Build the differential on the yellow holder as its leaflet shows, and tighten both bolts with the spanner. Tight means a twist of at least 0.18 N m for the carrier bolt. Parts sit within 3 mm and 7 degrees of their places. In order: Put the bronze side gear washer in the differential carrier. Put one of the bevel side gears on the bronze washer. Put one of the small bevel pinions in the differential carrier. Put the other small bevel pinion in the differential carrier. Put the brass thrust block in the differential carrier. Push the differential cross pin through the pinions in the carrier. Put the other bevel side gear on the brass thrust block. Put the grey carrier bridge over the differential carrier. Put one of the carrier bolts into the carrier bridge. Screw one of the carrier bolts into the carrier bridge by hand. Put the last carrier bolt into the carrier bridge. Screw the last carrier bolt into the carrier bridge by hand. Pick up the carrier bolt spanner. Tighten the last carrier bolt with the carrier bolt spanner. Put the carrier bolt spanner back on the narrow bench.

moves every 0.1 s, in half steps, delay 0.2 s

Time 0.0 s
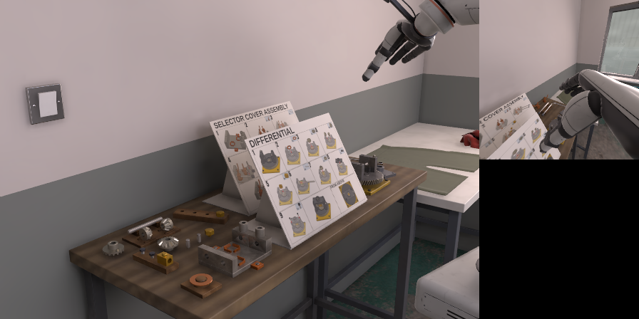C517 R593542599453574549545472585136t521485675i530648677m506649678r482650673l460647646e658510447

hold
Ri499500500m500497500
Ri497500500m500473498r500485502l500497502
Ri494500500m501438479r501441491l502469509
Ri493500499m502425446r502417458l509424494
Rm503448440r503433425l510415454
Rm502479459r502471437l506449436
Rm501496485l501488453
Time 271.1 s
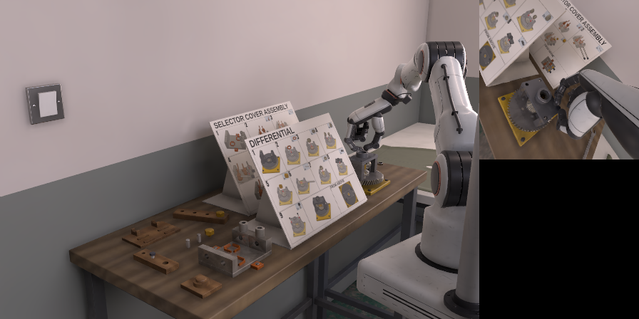C517 R605625670499600501401499517000t515554655i534577657m509563599r486559589l469557580e626539569

R500500496t508504497i495497497
Rt508504497i495497497
Rt507505497
Rt506505497
Rt503499500i499501500
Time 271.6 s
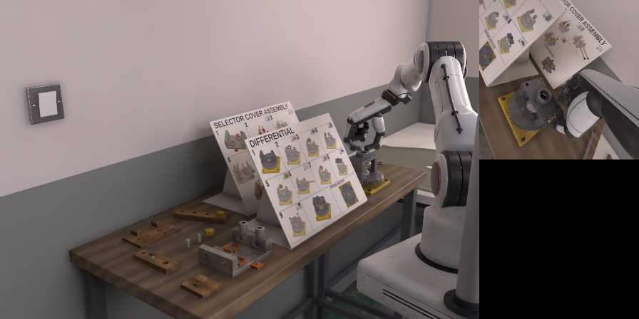C517 R605626670499600501401499517000t523552655i527580657m509563599r486559589l469557580e626539569

Rt502496500i498504500
Rt501495500i499505500
Rt497496500i502504500
Rt492500500i507500500
Rt488504500i511496500
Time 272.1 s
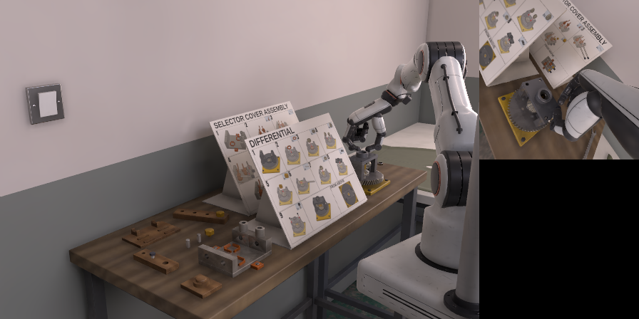C517 R605626670499600500401499517005t525547655i526584657m509563599r486559589l469557580e626539569

Rt489506500i510494500
Rt494506499i505494499
Rt501507499i499494499
Rt505507498i496493498
Rt506507499i496494498
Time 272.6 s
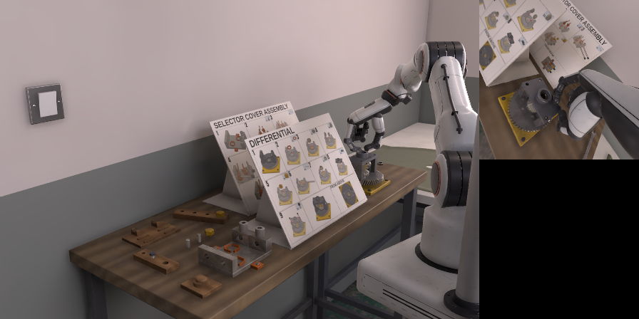C517 R605626670499600501401499517000t512555654i538577656m509563599r486559589l469557580e626539569

Rt506504499i497497499
hold
Rt507503498i496498498
Rt508503497i495498497
Rt509504497i495497497
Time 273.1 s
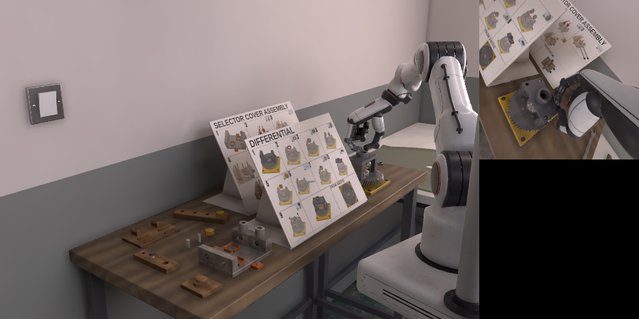C517 R605625670499600501401499517000t515554655i534576657m509563599r486559589l469557580e626539569

Rt508504497i496497497
Rt507505497i496496497
Rt506505497
Ri499495498
Rt502498500i499502500
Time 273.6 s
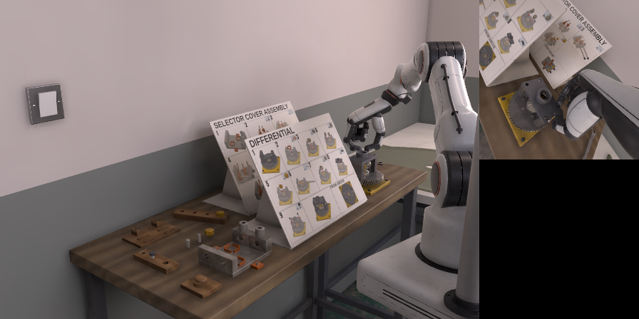C517 R605626670499600501401499517000t523552655i526580657m509563599r486559589l469557580e626539569

Rt502495500i499505500
Rt500495500i501505500
Rt494498500i505502500
Rt489502500i510498500
Rt488506500i511495500
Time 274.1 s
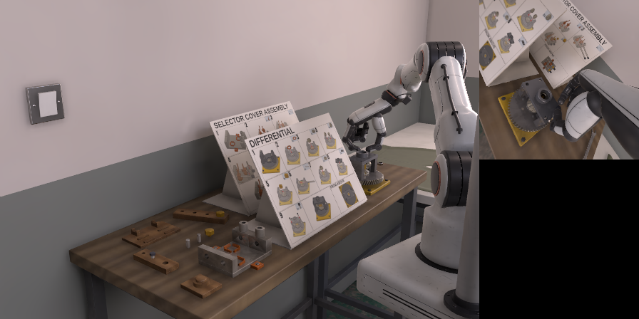C517 R605626670499600500401499517005t523547655i528584657m509563599r486559589l469557580e626539569

Rt492506500i507494500
Rt498506499i501494499
Rt504507498i497493498
Rt506507498i495493498
Rt506505499i496496499
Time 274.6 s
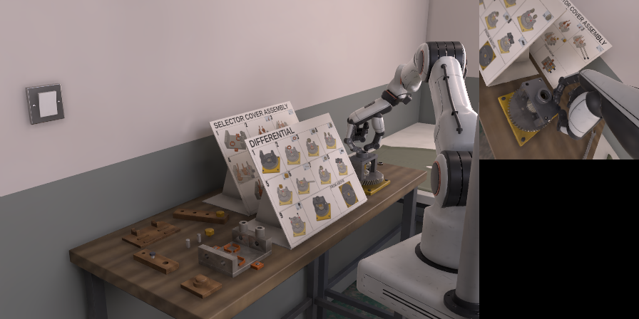C517 R605626670499600501401499517000t512555654i537576656m509563599r486559589l469557580e626539569

Rt506504499
Rt507504498i497497498
Rt507504497i496497497
Rt508504497i496497497
Rt508504497i496497497
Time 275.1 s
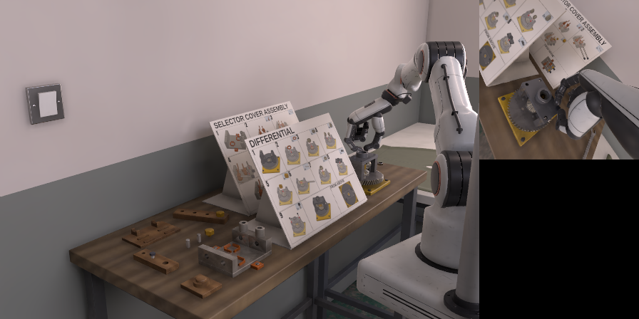C517 R605626670499600501401499517000t516554655i533577657m509563599r486559589l469557580e626539569

Rt508504497i496496497
Rt507505497
Ri498495497
Rt502499500i498501500
Rt502496500i499504500
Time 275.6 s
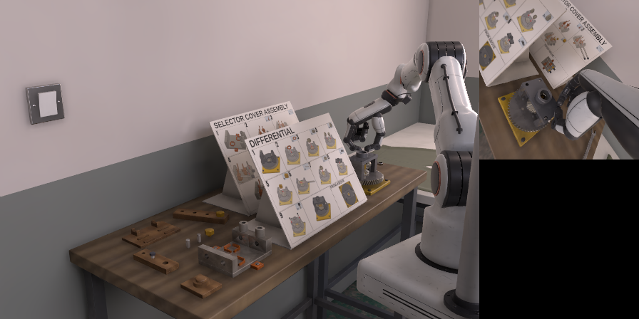C517 R605626670499600501401499517000t524551655i527580657m509563599r486559589l469557580e626539569

Rt501495500i500505500
Rt496497500i503504500
Rt491500500i508500500
Rt487504500i511496500
Rt489506500i509494500
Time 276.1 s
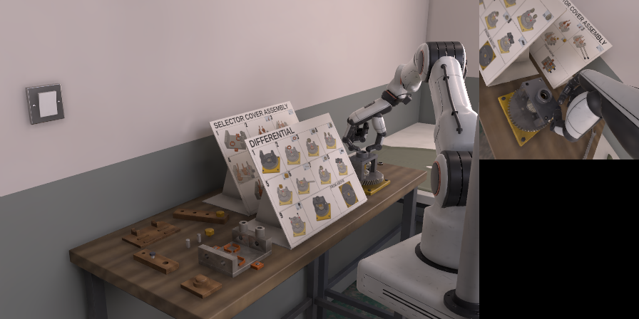C517 R605626670499600501401499517004t519548655i532584657m509563599r486559589l469557580e626539569

Rt496507499i504494499
Rt502507499i498494499
Rt505507499i495493498
R499498497t506505499
hold
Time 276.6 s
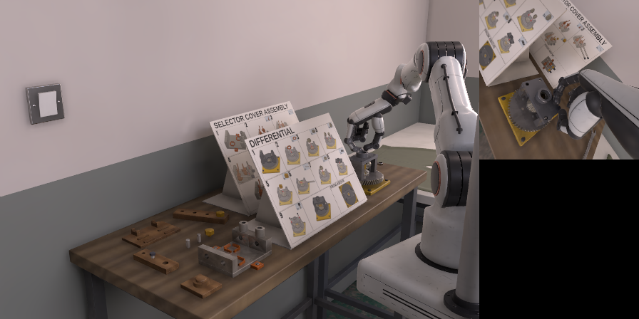C517 R605626670499600501401499517000t513556655i536575656m509563599r486559589l469557580e626539569

Rt506504498
Rt506504498i497497498
Rt507504498
Ri497497497
Rt506504497i497497497
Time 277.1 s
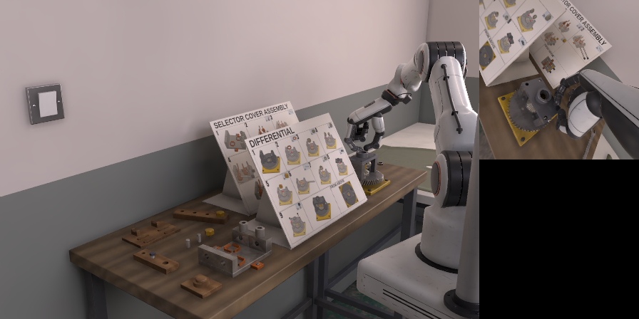C517 R605626670499600501401499517000t515554656i534577657m509563599r486559589l469557580e626539569

hold
Rt505504497i498496497
Rt501500499i499500499
Rt499497500i501503500
Rt498496500i502504500
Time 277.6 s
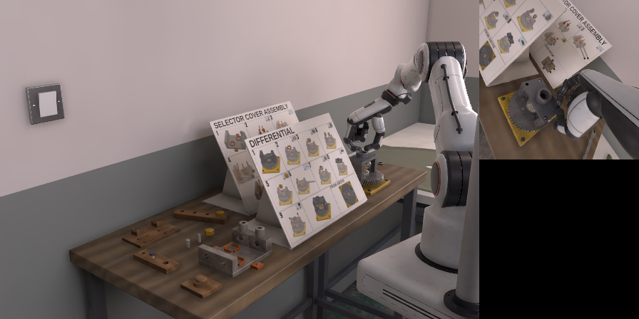C517 R605626670499600501401499517000t519553654i531579657m509563599r486559589l469557580e626539569

Rt497497500i503504500
Rt496500500i504500500
Rt495502500i505498500
Rt495504500i505496500
Rt497504500i502496500
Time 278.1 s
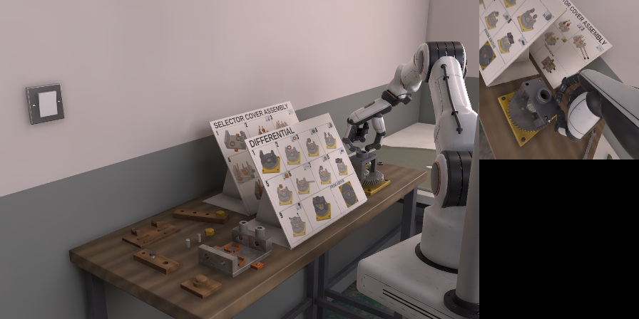C517 R605626670499600501401499517001t514550654i536581657m509563599r486559589l469557580e626539569

Rt501505499i498495499
Rt504506499i495494498
Rt506507499i495494498
Rt506505499
hold
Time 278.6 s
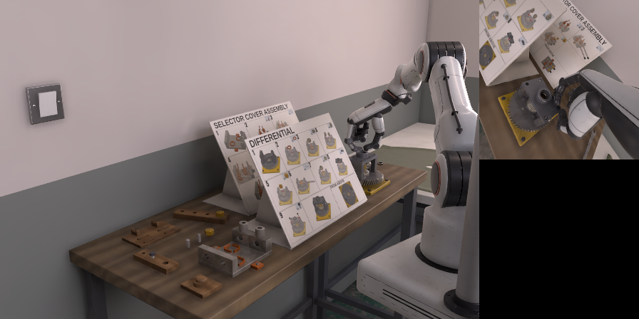C517 R605626670499600501402499517000t513555655i535575656m509563599r486559589l469557580e626539569

Ri498497498
hold
Rt504504498
hold
hold
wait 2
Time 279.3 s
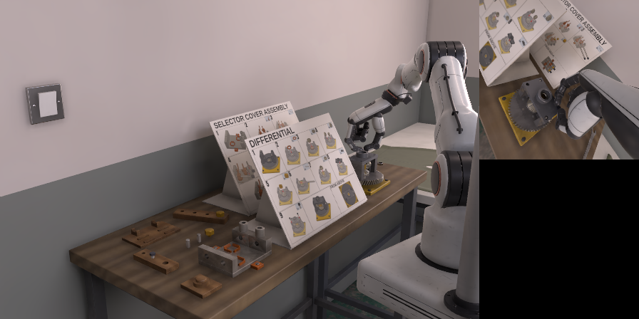C517 R605626670499600501401499517000t516555655i534576657m509563599r486559589l469557580e626539569

Rt501504498i499497498
Rt498501499i502501499
Rt496498500i504503500
Rt496497499i503504500
Rt501495500i498505501
Rt507494500i493506500
Rt510495500i490505500
Rt499500500i501500500
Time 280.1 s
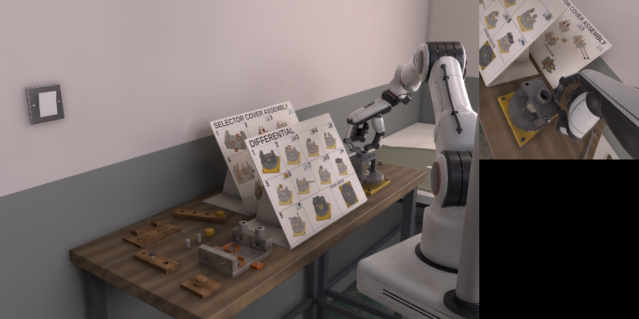C517 R605626670499600500401499517000t514551654i536581657m509563599r486559589l469557580e626539569

Rt500501500i499500500m500499503r500499501
Rt504500500i496502500m499499506r500498504l501498504
Rr500498504
Rt505506500i497495500r500500503
Rt502505500i499495500l500500501
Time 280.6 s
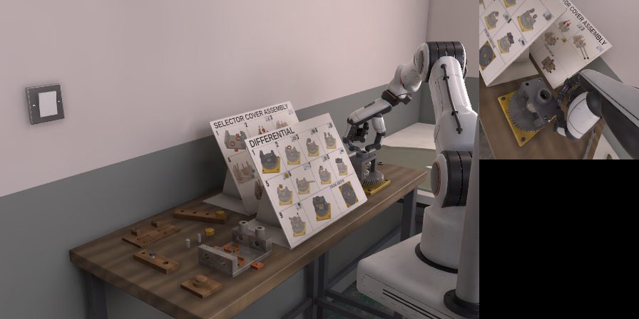C517 R605626670499600501401499517004t522548654i528585657m509562604r486557592l470556583e626539569

Rt501505500i500495500
Rt500499500i500495500
Ri500498500
Rt500501499i500498498m500500499l500500499
Rt501504498i501497497m500500496r500500496l501500496
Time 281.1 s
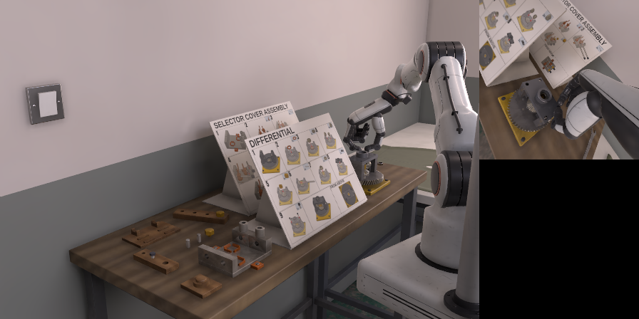C517 R605626670499600501401499517000t524551655i526580658m509562605r486557594l470556584e626539569

Rm500500495
Rt501505499i501495498m500500495r500500496l501501496
Rm500500496r499500496l501501496
Rm500500496r499500496
Rt500504498m500500496r500501496l500501497
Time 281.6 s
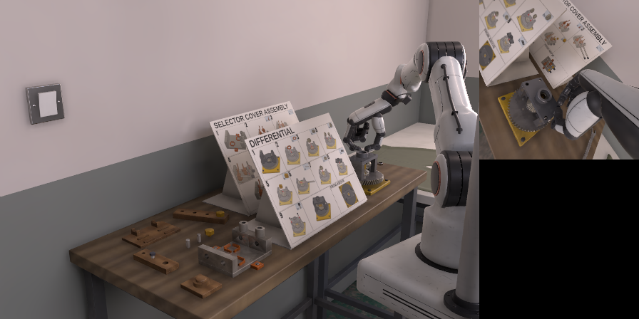C517 R605626670499600501401499517000t525552655i526580657m509562599r486557588l470556579e626539569

Rm500500496r500501496l500501497
Rm500500496r500501496l500501497
Rm500500496r500501496l500501497
Rm500501496
Rr499502498l500501498
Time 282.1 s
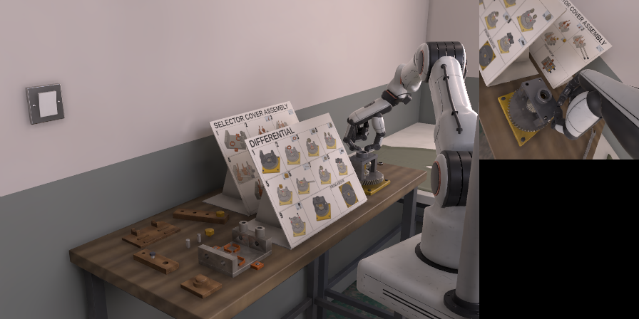C517 R605626670499600501401499517000t525552655i526580657m509562592r486558582l470558574e626539569

hold
hold
Rm500501499r500502499
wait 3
Rt500503499i500497499m500500501r500499501l500500501
Rt500496500i500504500m500499503r500499502l500499502
Rt499495500i501505500m500499504r500499503l501499503
Rt495496500i505504500m500500504r500500503l501499503
Rt490502500i509499500m500500503r500500503
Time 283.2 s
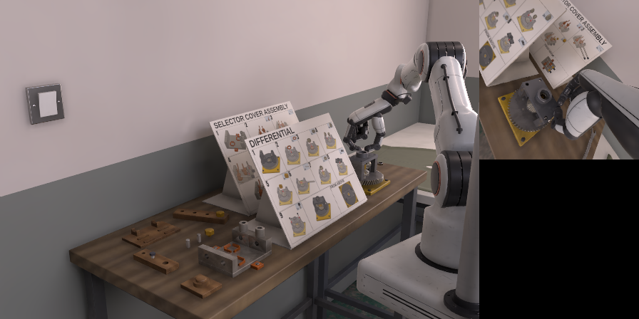C517 R605626670499600500401499517001t524551655i526582657m509564591r486560581l469558573e626539569

Rt488506500i511494500m500500503l501500502
Rt491507500i507493500r500499502
Rt497506500i502494500m500500502r500499502l500500502
Rt503506499i497494499
Rt506507499i495493498m500500501r500500501
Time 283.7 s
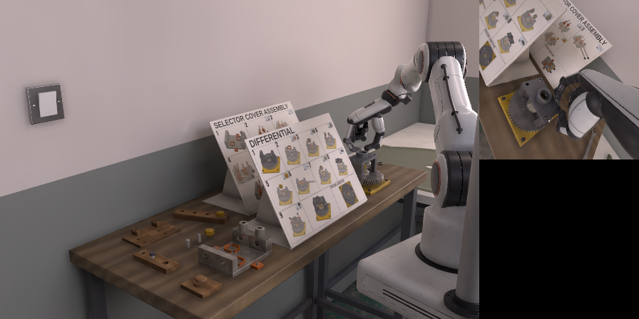C517 R605626670499600501401499517000t510555655i539577657m509563596r486559586l469558577e626539569

Rt506505499i496496498m500500501r500500501
Rt507504499
Rt508503498i497498498l501500501
Rt508503498i496498498m500500501
Rt509503497i495498497r500500501
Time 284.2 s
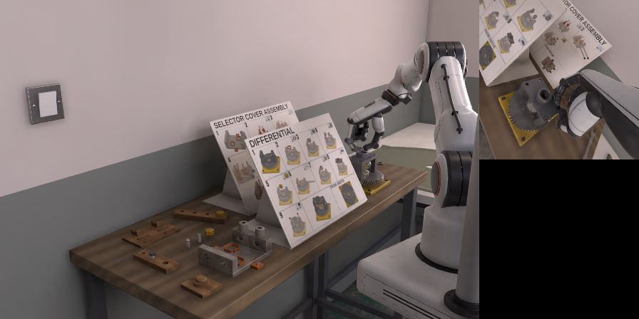C517 R605626670499600501401499517000t512556656i535576658m509563597r486559587l469558578e626539569

Rt509504497i495497497
Rt510504497i496496497
Rt509505497i497496497
Ri498495497
Rt504500499i498501499
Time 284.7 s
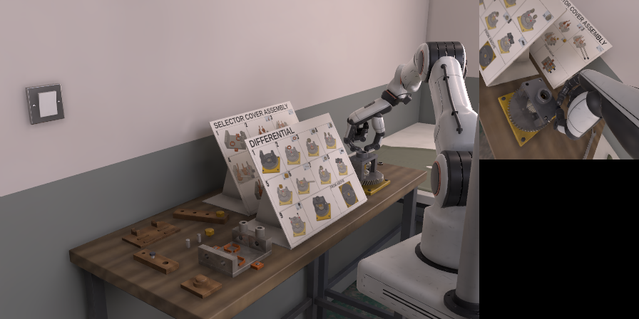C517 R605626670499600501401499517000t521552655i528580658m509563598r486559588l470558579e626539569

Rt503497499i499503499
Rt502495500i499505500
Rt497496500i502504500
Rt491500500i508501500
Rt487505500i512496500
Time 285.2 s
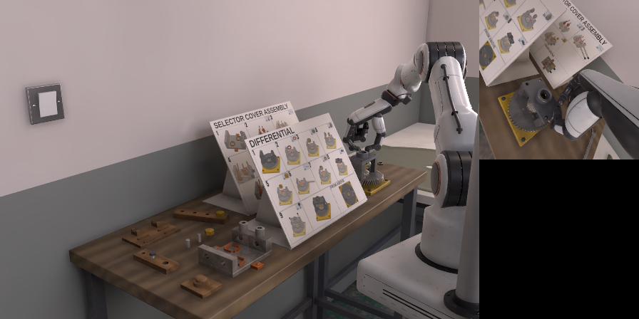C517 R605626670499600500401499517004t526548655i526584657m509563598r486559588l470558579e626539569

Rt488507500i510493500
Rt494507500i504493500
R499496497t501507499i499494499
Rt506507499i496493498
Rt507507498i496494498
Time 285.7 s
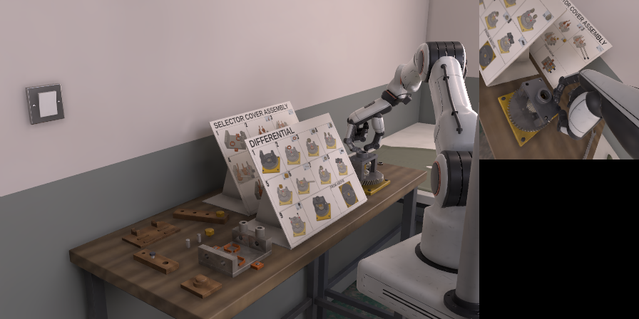C517 R605626670499600501401499517000t511555655i538577657m509563598r486559588l470558579e626539569

Rt506504498i497497499
Rt506504498i497498499
Rt506503497i496499498
Rt507503497i496499498
Rt508503497i496499498
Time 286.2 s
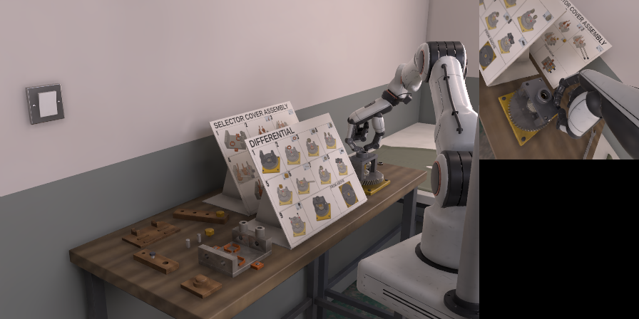C517 R605626670499600500402499517000t515555656i535575657m509563598r486559588l470558579e626539569

Rt508504497i496499498
Rt507504498i495498498
Rt506505498
Rt505506498i498498499
Rt501497500i498506502
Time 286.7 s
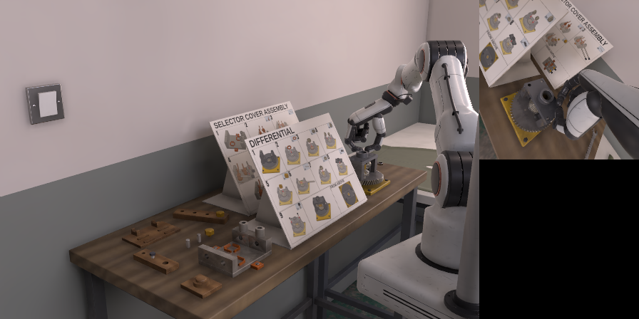C517 R605626668499600500401499517000t522552655i528577656m509563598r486559588l470558579e626538569

Rt499493500i498510502
Rt498493500i500510502
Rt493497500i504507502
Rt488503500i510498500
Rt487507500i512494500
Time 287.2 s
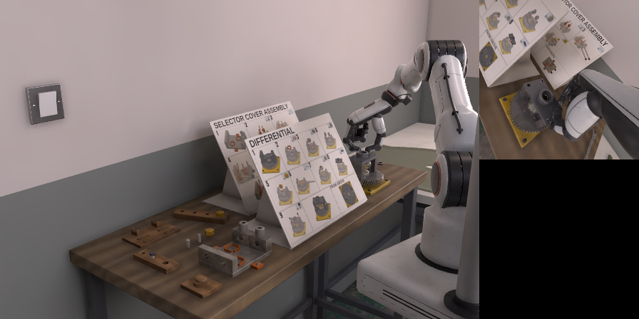C517 R605625670499600501401499517005t525548655i527584657m509563598r486559588l470558579e626539569

Rt492508500i507494500
Rt498507499i501494499
Rt504506499i496493498
Rt506506499i495493498
Rt507504499i497496499
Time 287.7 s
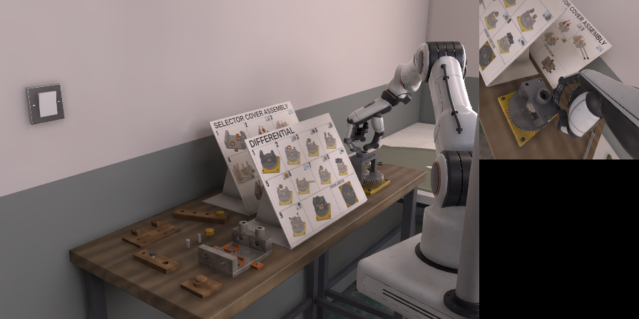C517 R605626670499600501401499517000t511556654i538576657m509563598r486559588l470558579e626539569

Ri497497499
Rt508503498i497498498
Rt510502498i496499498
Rt512502498i496499498
Rt513502498i495498498
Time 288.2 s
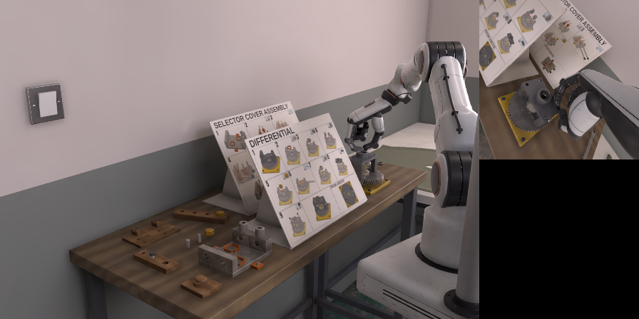C517 R605625670499600500401499517000t511557655i534575657m509563598r486559588l470558579e626539569

R500498496500500500500t513503497i495497497
Rt513504497i496497498
hold
Rt510503498i499497498
Rt510499499i499501499
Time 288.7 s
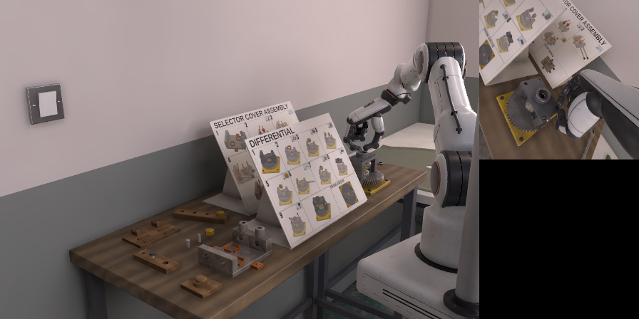C517 R605626671500600501401499516000t516554655i526579657m509563598r486559588l470558579e626539570

Rt503495500i499505500
hold
Rt500496500
Rt499498500i501502500
Ri501501500
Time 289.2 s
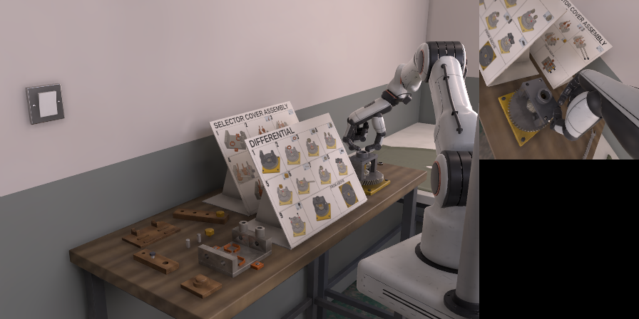C517 R605626670499600501401499517004t526548655i525584657m509563598r486559588l470558579e626539569

hold
Ri499500500m500499502r500500501
Rt500501500i499501499m500499507r500500503l500499502
Rm500498506r499500503
Rt500498499i500502499m500499504r499500503l500500502
R499500497t500498500m500500502r500499502l500500502
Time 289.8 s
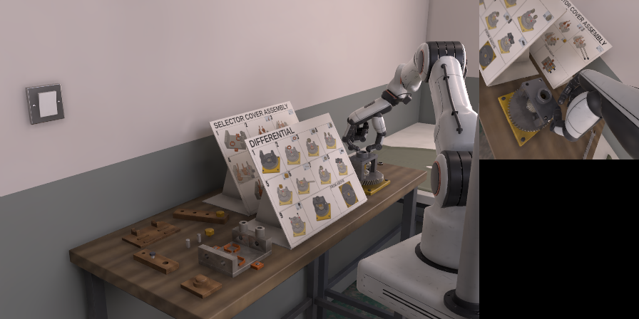C517 R605626670499600501401499517005t525547655i525586657m509562603r486559590l469557580e626539569

Rl500500502
Rr500499501
Rr500499501l501499501
R501500498r500499501l501499501
Rl501499501
hold
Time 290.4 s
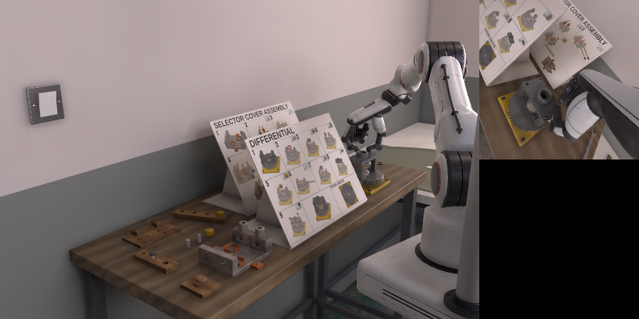C517 R605626670499600501401499517008t525545655i525588656m509561605r486558593l469556583e626539569

R499498497
hold
R499500497
Rt499500500
hold
R499498497
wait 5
Rt500505500i500495500
R500498496
Ri500495500
Rt500503500i500500499
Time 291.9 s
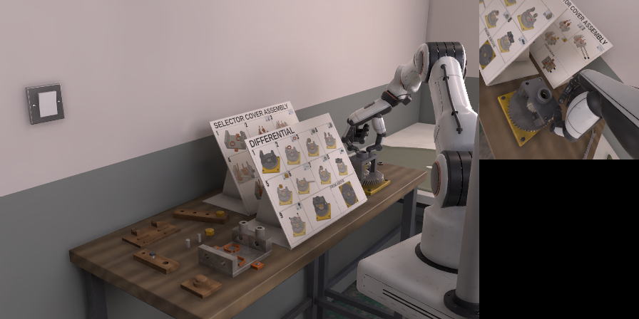C517 R605626670499600501401499517004t524548655i525586657m509561605r486557594l470556584e626539569

Rt500498500i500498499
R499500497t501501499i501496498m500500498r500500498l500500499
R499500497t501503498i501493497m500499495r500500496l501500496
R502502496t501505498i501492497r500500496l501501496
R502502496t501505498m500500495r500500496l501501496
Rm500500495r500500496l501501497
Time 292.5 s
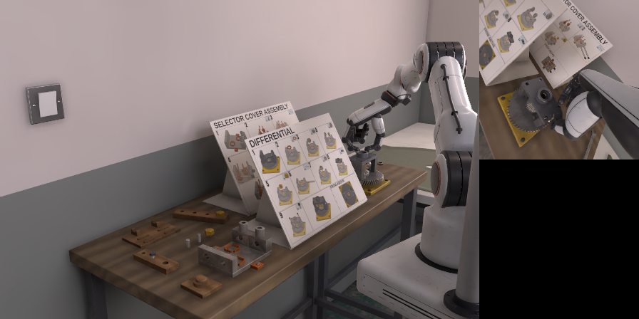C517 R605626670499600501401499517001t525550654i525585657m509561601r486557589l470556580e626539570

R499502497m500500496r500501496l501501497
Rm500500496r500501496l500501497
Rm500500496r500501496l500501497
Rm500500496r500501496l500501497
Rm500501496r499501497l500501497
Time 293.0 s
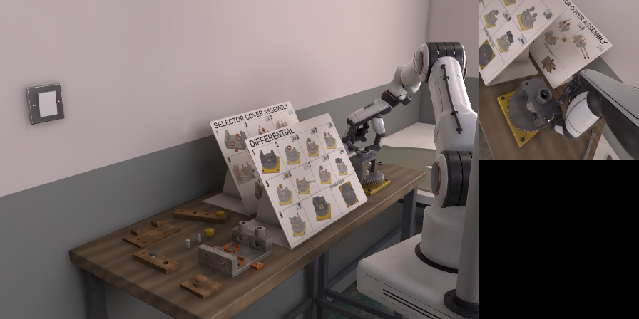C517 R605627670499600501401499517001t525550654i525584657m509561594r486558584l470558576e626539570

hold
Rm500502498r499502498
hold
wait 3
R500500496500506500500
R499500497500518500500
